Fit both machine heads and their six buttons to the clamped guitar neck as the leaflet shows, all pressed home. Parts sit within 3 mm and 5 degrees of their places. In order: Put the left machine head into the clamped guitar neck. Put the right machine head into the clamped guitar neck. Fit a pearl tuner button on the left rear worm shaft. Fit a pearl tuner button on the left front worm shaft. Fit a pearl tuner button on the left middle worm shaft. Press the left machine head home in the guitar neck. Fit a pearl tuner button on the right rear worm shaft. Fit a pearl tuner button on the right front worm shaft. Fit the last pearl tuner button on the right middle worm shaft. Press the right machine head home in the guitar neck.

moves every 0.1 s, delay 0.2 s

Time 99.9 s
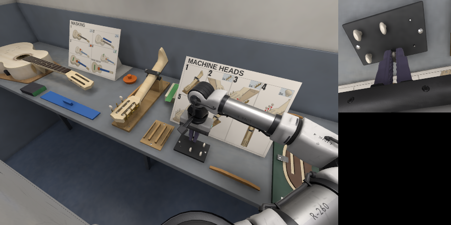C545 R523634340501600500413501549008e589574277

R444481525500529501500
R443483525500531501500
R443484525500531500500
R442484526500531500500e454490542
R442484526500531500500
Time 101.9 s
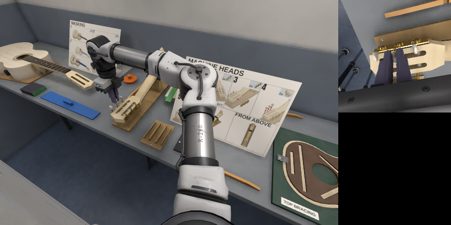C545 R441614378499600501544500590008e518560329

R500502500500500499500
R500504500501501498500
R500506500
R500506500
R500507500
R500508500
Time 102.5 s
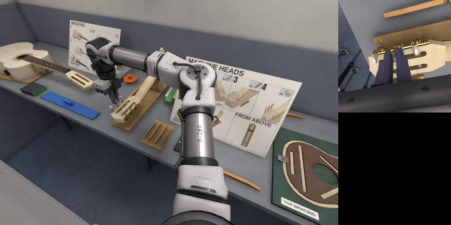C545 R441615378501600502545498589008e517560329

R500508500
R501508499
hold
R501506500
R501503500
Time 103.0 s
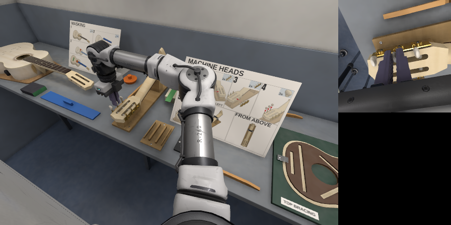C545 R440618378500600502545498589008e517561329

R501500500
R501498500
R500496500
hold
hold
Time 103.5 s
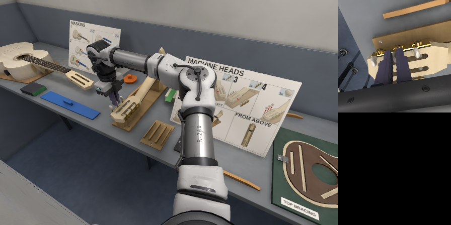C545 R441617378501600502545498589008e517561329

R500497500500500500512
hold
hold
hold
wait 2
R496501502
